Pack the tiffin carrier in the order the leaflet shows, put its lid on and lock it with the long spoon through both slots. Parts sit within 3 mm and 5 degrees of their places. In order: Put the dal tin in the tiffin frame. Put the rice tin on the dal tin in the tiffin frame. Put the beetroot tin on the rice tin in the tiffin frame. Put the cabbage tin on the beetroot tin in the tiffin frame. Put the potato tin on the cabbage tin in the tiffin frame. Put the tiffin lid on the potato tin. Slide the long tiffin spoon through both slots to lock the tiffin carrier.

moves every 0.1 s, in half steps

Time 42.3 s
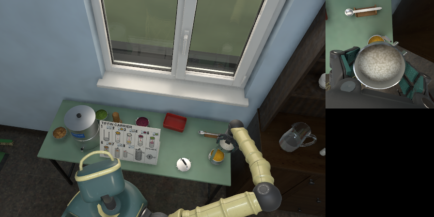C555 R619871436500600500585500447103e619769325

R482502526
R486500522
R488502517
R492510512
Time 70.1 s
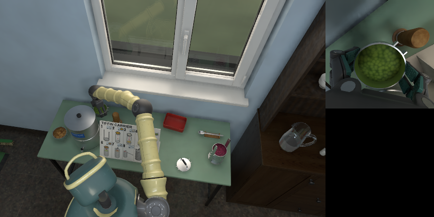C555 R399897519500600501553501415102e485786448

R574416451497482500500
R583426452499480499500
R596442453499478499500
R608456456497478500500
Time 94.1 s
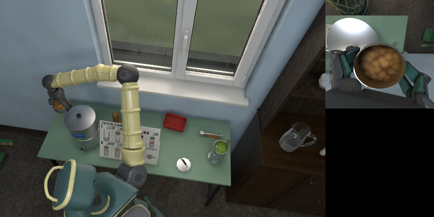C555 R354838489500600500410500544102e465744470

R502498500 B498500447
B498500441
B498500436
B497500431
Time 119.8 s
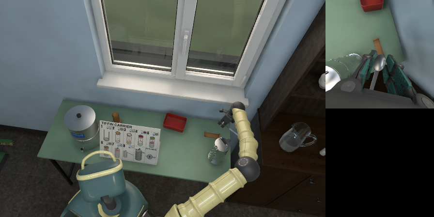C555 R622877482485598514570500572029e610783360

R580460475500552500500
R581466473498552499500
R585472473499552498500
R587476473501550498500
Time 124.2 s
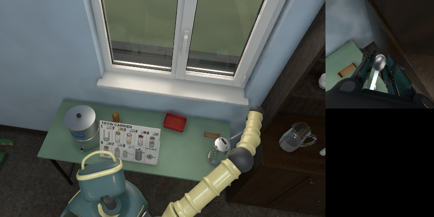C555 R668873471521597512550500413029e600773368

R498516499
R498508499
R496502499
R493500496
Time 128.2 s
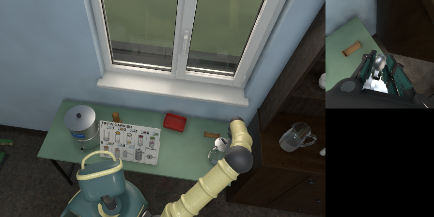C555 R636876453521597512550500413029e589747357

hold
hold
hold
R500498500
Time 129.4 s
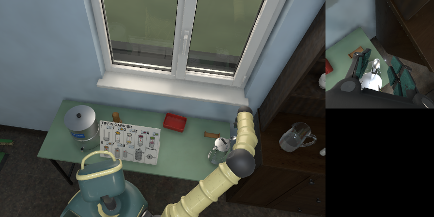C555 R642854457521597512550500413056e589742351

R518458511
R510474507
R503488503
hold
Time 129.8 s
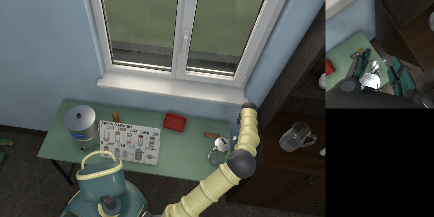C555 R646846459521597512550500413056e589742350

hold
hold
hold
hold
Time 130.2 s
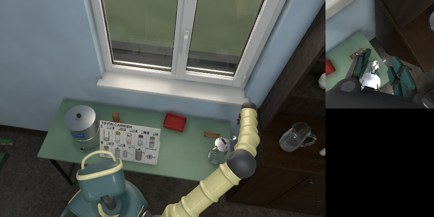C555 R645846459521597512550500413056e589742350

hold
hold
hold
hold
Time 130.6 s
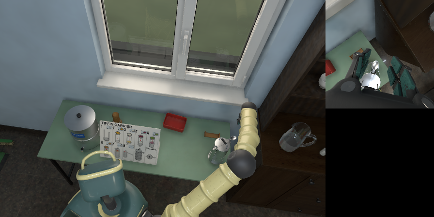C555 R645846459521597512550500413056e589742350

done
